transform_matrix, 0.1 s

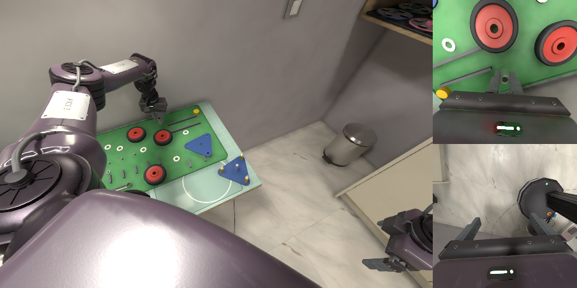R 366 -289 972, 0 0 -100, -97 25 0, 110. L 494 585 850, 0 0 -100, -50 86 1, 21. Base. Head 30 54. Camera 120 38 1470, 50 29 -81, 50 -87 0
right matrix: -0.248 -0.969 -0.004 0.366 -0.969 0.248 0.004 -0.289 -0.003 0.005 -1.000 0.972; gripper: 0.110
left matrix: -0.864 -0.503 -0.003 0.494 -0.503 0.864 0.004 0.585 0.001 0.006 -1.000 0.850; gripper: 0.021
base: 0.000 0.000 0.000
head: 0.525 0.943

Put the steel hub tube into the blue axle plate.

right matrix: -0.248 -0.969 -0.003 0.365 -0.969 0.248 0.004 -0.290 -0.003 0.004 -1.000 0.972
left matrix: -0.873 -0.487 0.000 0.492 -0.487 0.873 -0.005 0.574 0.002 -0.004 -1.000 0.890; gripper: 0.000
head: 0.523 0.942
